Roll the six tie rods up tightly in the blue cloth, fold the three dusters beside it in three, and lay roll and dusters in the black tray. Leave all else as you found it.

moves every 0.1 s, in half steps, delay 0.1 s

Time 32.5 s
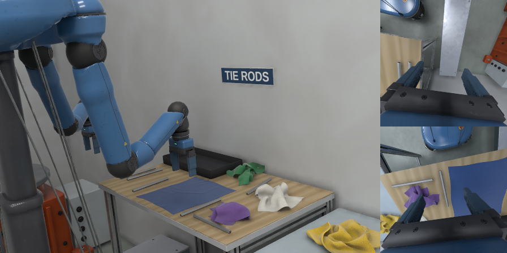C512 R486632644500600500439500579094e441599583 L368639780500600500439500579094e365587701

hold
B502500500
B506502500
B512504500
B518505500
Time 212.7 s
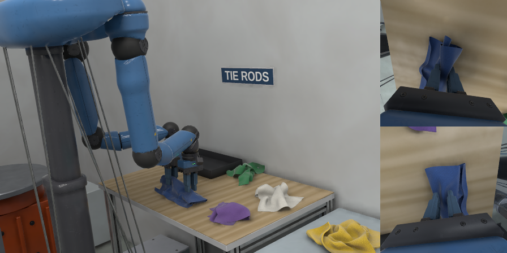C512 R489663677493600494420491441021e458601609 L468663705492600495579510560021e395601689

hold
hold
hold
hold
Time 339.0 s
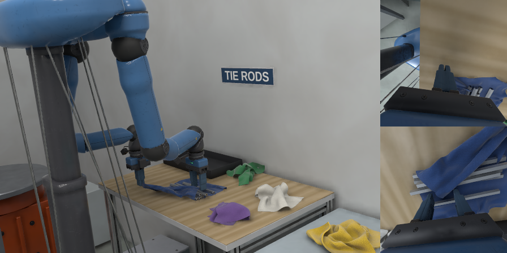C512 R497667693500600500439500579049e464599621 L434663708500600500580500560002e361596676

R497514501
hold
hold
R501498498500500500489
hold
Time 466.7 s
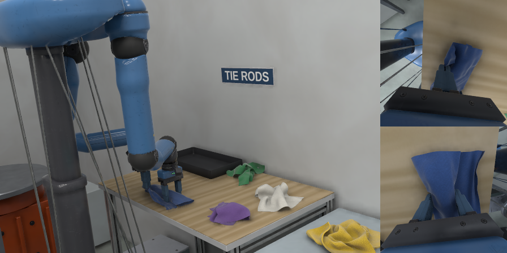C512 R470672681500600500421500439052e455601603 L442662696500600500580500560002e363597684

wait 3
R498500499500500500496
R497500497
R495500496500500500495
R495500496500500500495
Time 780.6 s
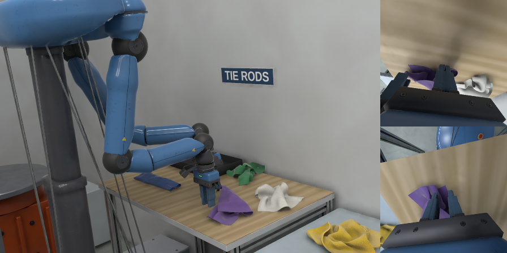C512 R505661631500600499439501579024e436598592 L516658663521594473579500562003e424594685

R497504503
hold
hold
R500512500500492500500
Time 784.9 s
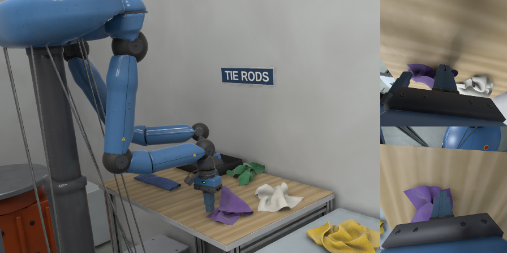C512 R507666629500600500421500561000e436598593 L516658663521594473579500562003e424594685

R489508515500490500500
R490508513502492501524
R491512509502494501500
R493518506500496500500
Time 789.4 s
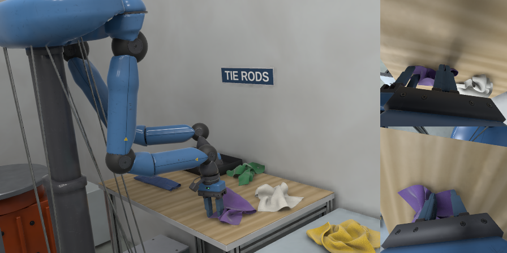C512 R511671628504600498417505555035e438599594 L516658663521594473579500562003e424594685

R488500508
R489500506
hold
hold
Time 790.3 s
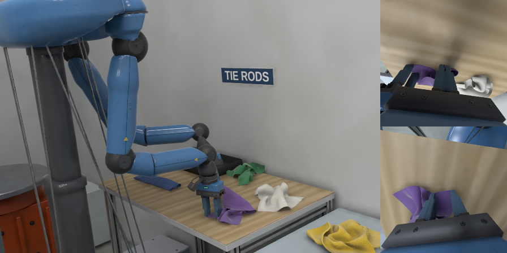C512 R509671630502600499418502557035e438599594 L516658663521594473579500562003e424594685

R493504506500512500500
R497506503
R499508502502502501500
R500508500
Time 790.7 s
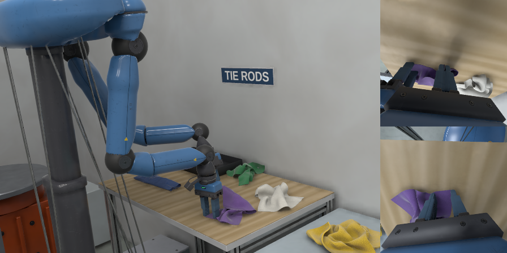C512 R507672631502600498423503564035e438599593 L516658663521594473579500562003e424594685

R500508500500500500496
R501508498
R503508497500500500492
R503508497
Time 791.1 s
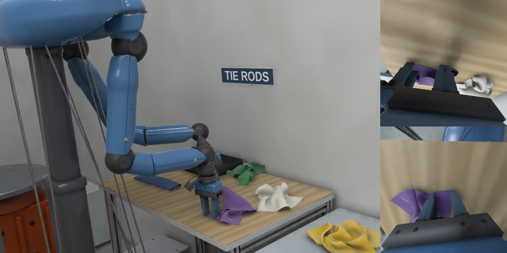C512 R507672631502600499424502564036e438599594 L516658663521594473579500562003e424594685

R504508495498500499490
R505508494
R505508494498500499496
R505508494
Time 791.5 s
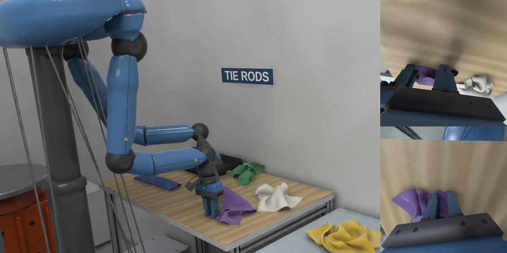C512 R508672631501600499424502565022e438599594 L516658664521594473579500562003e424594685

R505508494500500500495
R505508494
R504508495498500499496
R504508495
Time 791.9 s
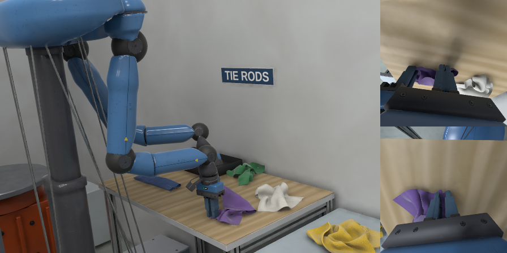C512 R509672630501600499424501565014e438599595 L516658664521594473579500562003e424594685

R505508494500500500497
R505506494
R504506495498498499495
R504508495
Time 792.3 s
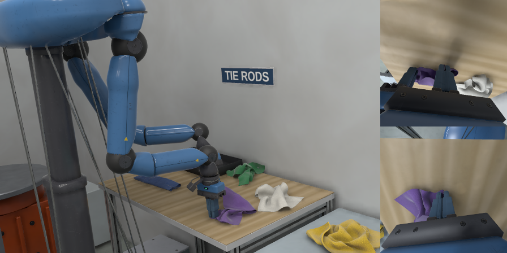C512 R510672629501600499424502565005e438599595 L516658664521594473579500562003e424594685

R504508495500500500500
hold
hold
hold
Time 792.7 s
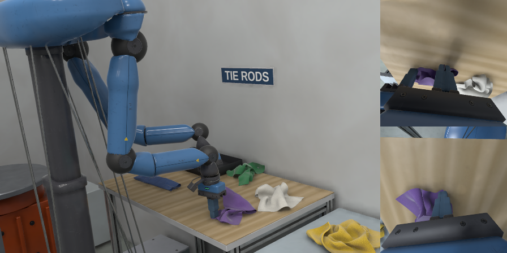C512 R510672629502600499424502565000e439599595 L516658664521594473579500562003e424594685

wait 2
R501498498500498500500
R499490497
R500484500501498503500
R499482502501496503500
R497480501
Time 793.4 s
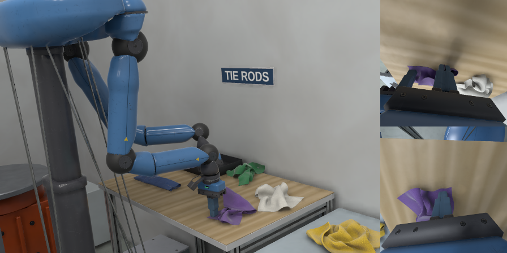C512 R510670628501600499423501564000e438599595 L516658663521594473579500562003e424594685

R497482501502496501500
R497490501
R499496502500500500500
R500500500
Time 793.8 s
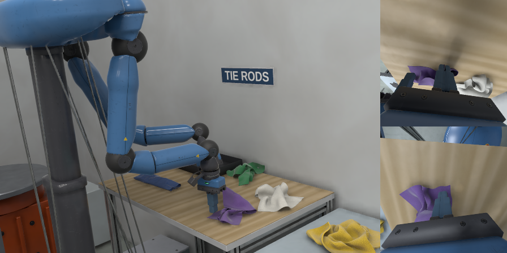C512 R510666629500600500421500562000e438599595 L516658663521594473579500562003e424594685

hold
R500500500500500500517
R498504499
R495508496498502499534
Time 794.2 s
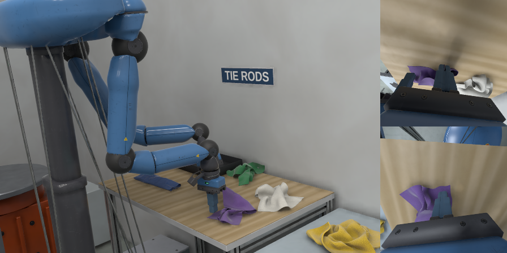C512 R510667629500600500421500562000e438599595 L516658663521594473579500562003e424594685

R494510495499504497500
R495508496499504497524
R497508497
R496510498498502499500
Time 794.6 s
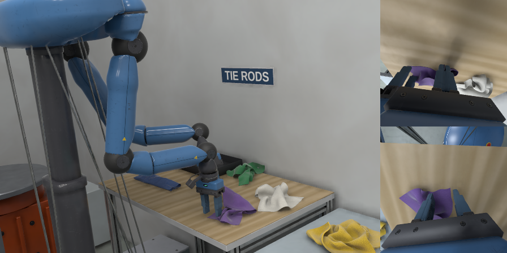C512 R509669628501600499423502564046e437599594 L516658663521594473579500562003e424594685

R498512499
R500512500
R500510500
R500510500
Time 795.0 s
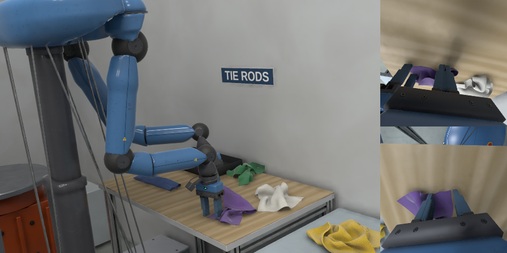C512 R509671628501600498423502564046e437599594 L516658663521594473579500562003e424594685

hold
R498502499500500500496
R501502498
R502502496502500501491
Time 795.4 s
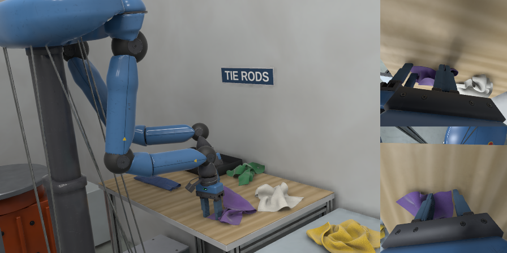C512 R509672628502600498423503564046e437599594 L516658663521594473579500562003e424594685

R503502497
R503502497500500500486
R502502496
R502502496499500502496
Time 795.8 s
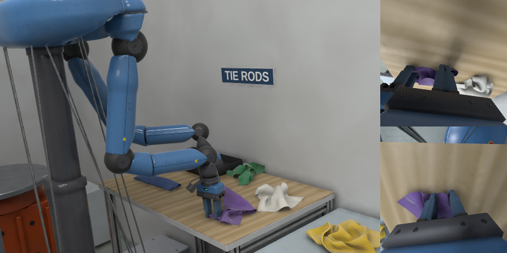C512 R509672627502600499424502564032e437599595 L516658663521594473579500562003e424594685

R502502496
R502502496500500500496
R503502497
R503502497500500500495
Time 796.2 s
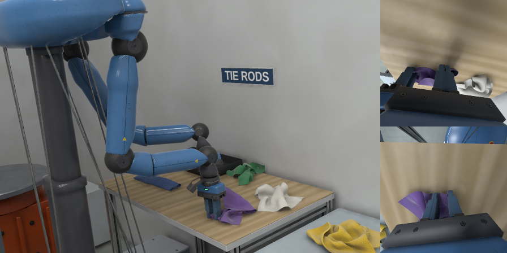C512 R510672626502600499424502564023e437599595 L516658664521594473579500562003e424594685

R502502496
R502502496499500502496
R502502496
R503502497500500500496
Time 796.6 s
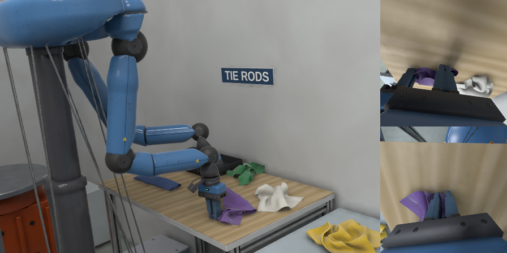C512 R511672626502600498424502564014e438599595 L516658663521594473579500562003e424594685

R504502495
R502502496502500501496
R502502496
R502502496500500500495
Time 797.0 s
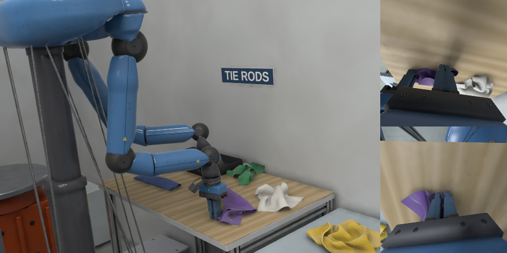C512 R511672625502600499424502565010e438599596 L516658663521594473579500562003e424594685

R502502496498500499495
R502502496
R502502496
hold
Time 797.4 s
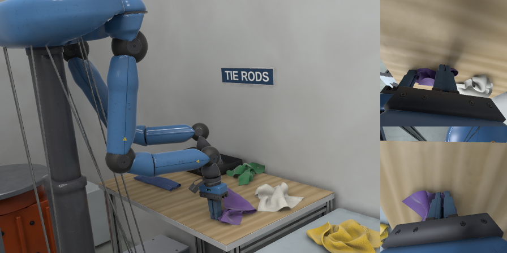C512 R512672625502600498424503565009e438599596 L516658664521594473579500562003e424594685

hold
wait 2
R499484502501490503500 L497492503
R499464506501480503500 L494486508502502501500
R499452508502476501500 L491482509503502503500
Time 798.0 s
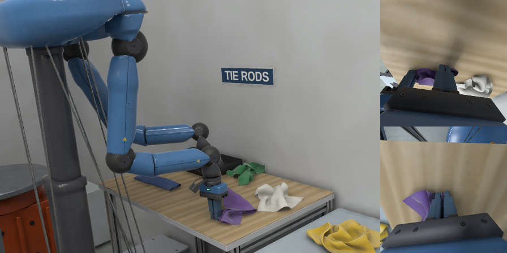C512 R512671625501600499422502562009e438599596 L516657664521594473579500562003e424594685

R498450510502474501500 L488478512505500504500
R501452513501472498500 L486474516508498501500
R502454516502470495500 L486472518510498498500
R503456517503468493500 L483470519512498497500
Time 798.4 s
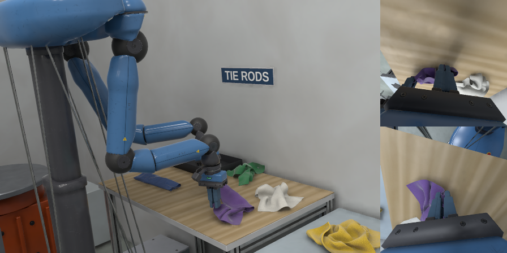C512 R512661627501600500412501548009e437599595 L514653666519595476579499561003e422595686

R504458519502466490500 L481466522516498498500
R505458522503466488500 L478466525516498498500
R505458524506468487500 L478466525516498498500
R505458524506468487500 L478466525517498497500
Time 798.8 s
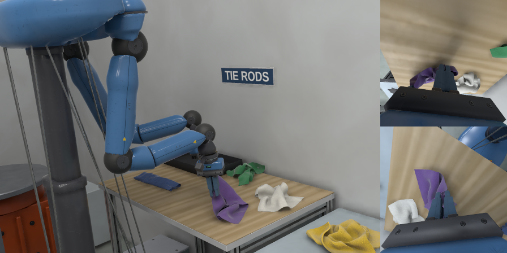C512 R513650632509600504403508521009e437599594 L509645671522597488578490562003e417597686

R503460523503466488500 L481464524517498497500
R503460523503466488500 L478466525516496498500
R504458526506468487500 L480464526517496497500
R506458527506470487500 L482464527515498496500
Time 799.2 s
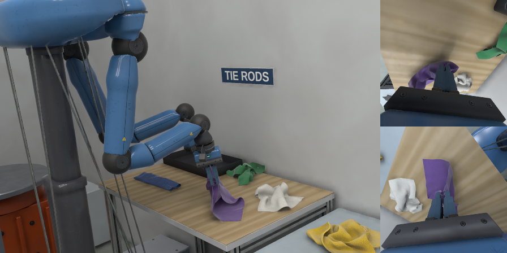C512 R514641637516598510401517496009e436598592 L504637677524597500576481562003e413598685

R507456529505472485500 L481462529516498494500
R508448536505474478500 L481454533518498488500
R508440541505478474500 L478446539520500485500
R509436543508480473500 L479442543522498481500
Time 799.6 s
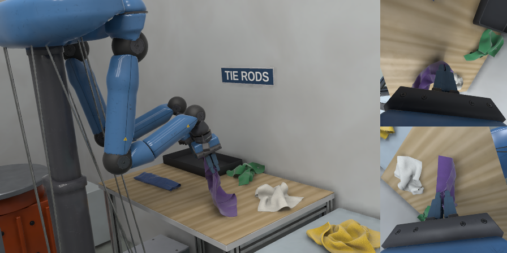C512 R515631644526595518408530476010e436598591 L500628684530595513573469560003e408599686

R509436548509480471500 L481442544522498481500
R511436549509480471500 L481442542522498481495
R511436549509480471500 L483440543522498481500
R509436548509480471500 L483440543520500480500
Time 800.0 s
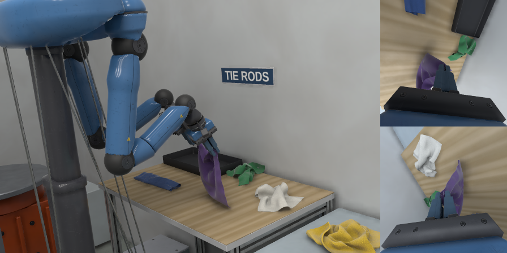C512 R517616654542586529421550465010e439598588 L495615693543586528567449554003e400600687

R508438545508480473500 L481442542519500482500
R508444541507484475500 L483448538518498484500
R506454536505486478500 L486458531515498485500
R503474519503492488500 L492476518510498491500
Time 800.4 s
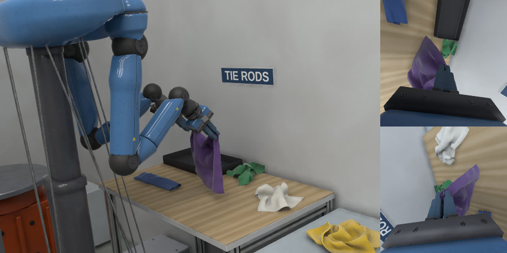C512 R519603664554574540439567458010e442599588 L491602702553575540559434546002e393601688

R502492505 L498492505
hold
hold
R498500499
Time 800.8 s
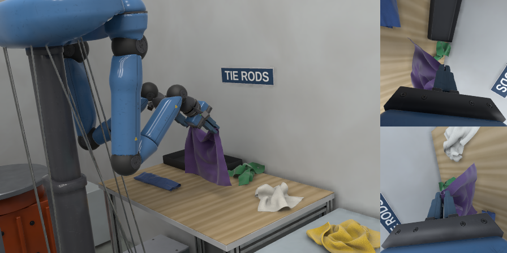C512 R520599667556571543444571457010e443599589 L490599705556571544556429543002e391601688

hold
hold
hold
hold
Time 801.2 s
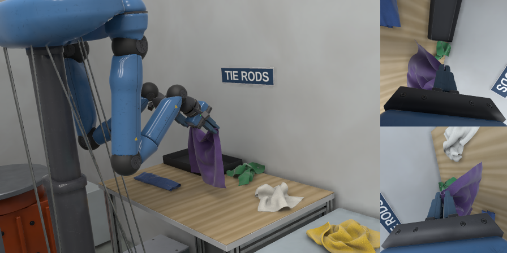C512 R519599667556571543444571457010e443599588 L490599705555571544556429544002e391601688

hold
hold
hold
hold
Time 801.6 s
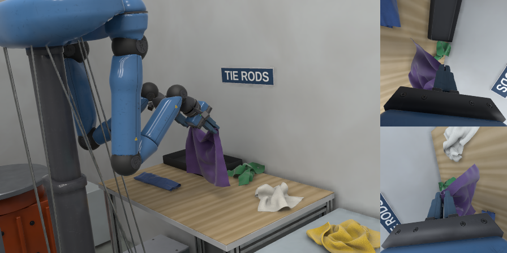C512 R519599667556571543444571457010e443599588 L491599705555571544556429544002e391601688

hold
hold
hold
hold
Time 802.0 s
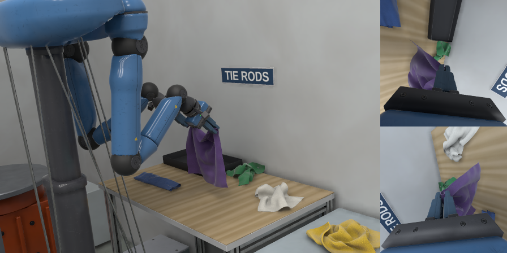C512 R519599667556571543444571457010e443599588 L490599705556571544556429544002e391601688

hold
hold
hold
hold
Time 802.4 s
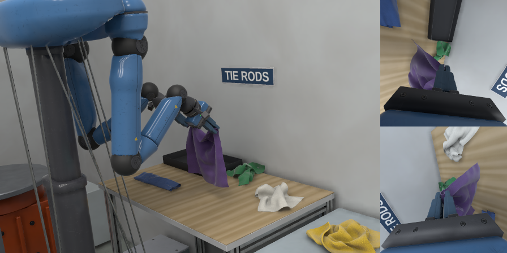C512 R519599667556571543444571457010e443599588 L491599705555571544556429544002e391601688

hold
hold
hold
hold
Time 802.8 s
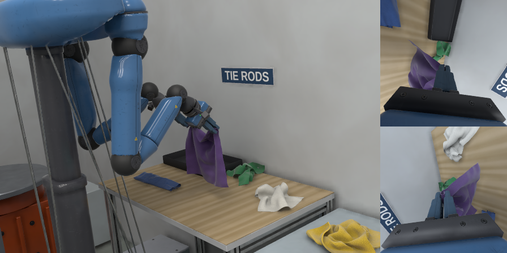C512 R519599667556571543444571457010e443599588 L490599705555571544556429544002e391601688

hold
hold
hold
hold
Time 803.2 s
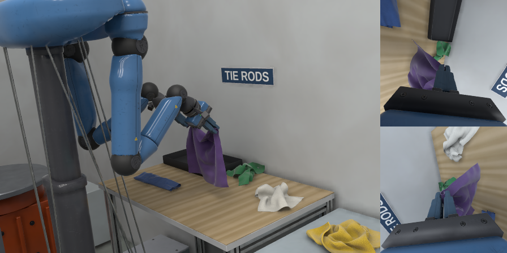C512 R519599667556571543444571457010e443599588 L491599705555571544556429544002e391601688

hold
hold
hold
hold
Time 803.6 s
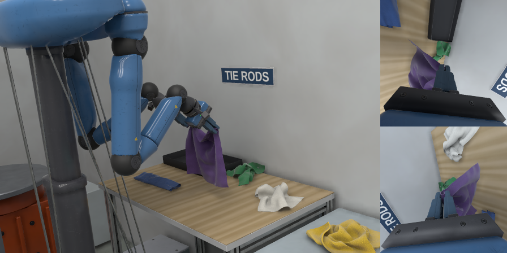C512 R519599667556571543444571457010e443599588 L491599705555571544556429544002e391601688

hold
hold
hold
hold
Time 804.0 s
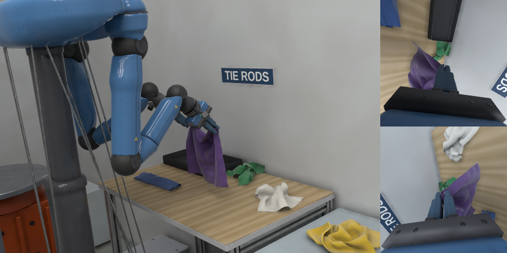C512 R519599667556571543444571457010e443599588 L491599705555571544556429544002e391601688

hold
hold
hold
hold
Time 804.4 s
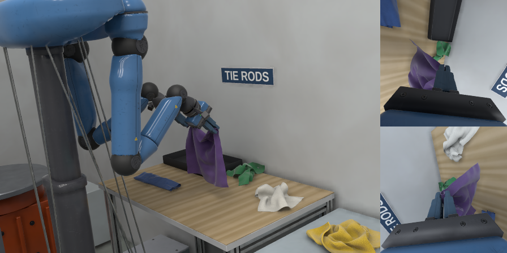C512 R519599667556571543444571457010e443599588 L491599705555571544556429544002e391601688

hold
hold
hold
hold
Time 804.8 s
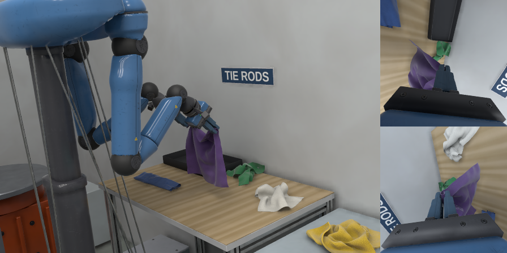C512 R519599667556571543444571457010e443599588 L491599705556571544556429544002e391601688

hold
hold
hold
hold
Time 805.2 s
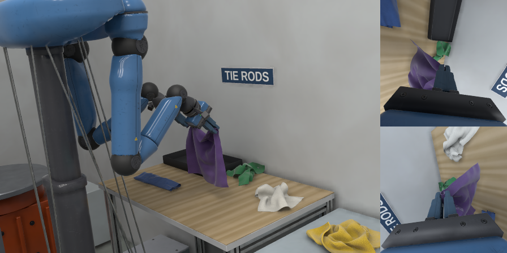C512 R519599667556571543444571457010e443599588 L491599705555571544556429544002e391601688

hold
hold
hold
hold
hold
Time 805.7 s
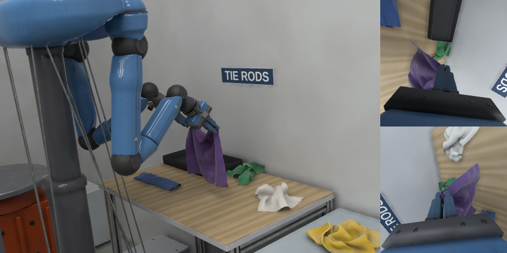C512 R519599667556571543444571457010e443599588 L491599705555571544556429544002e391601688

hold
hold
hold
hold
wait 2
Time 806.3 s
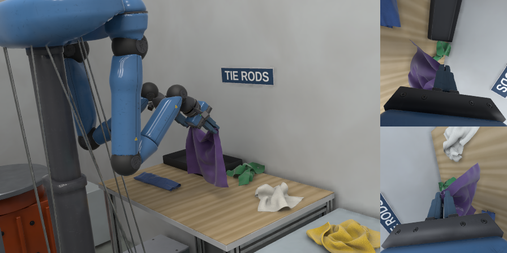C512 R519599667556571543444571457010e443599588 L491599705556571544556429544002e391601688

hold
hold
hold
hold
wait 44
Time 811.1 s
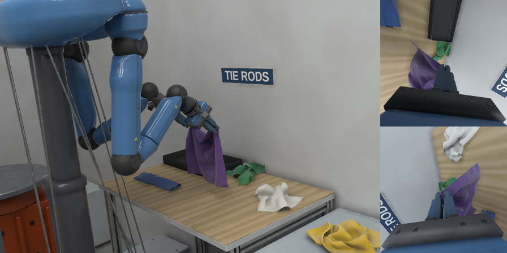C512 R519599667556571543444571457010e443599588 L491599705555571544556429544002e391601688

hold
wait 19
R506500492 L495500506
R511500485 L490500513
R512498483 L486500516
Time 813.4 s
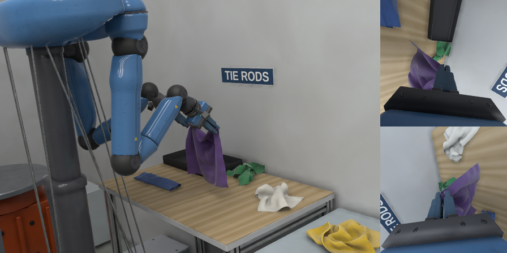C512 R520600666556571543444571457010e443599588 L490599705555571544556430544002e391601688

R512498483 L486500516
R514498484 L488500517
R513500486 L490498513
R509500491 L494498508
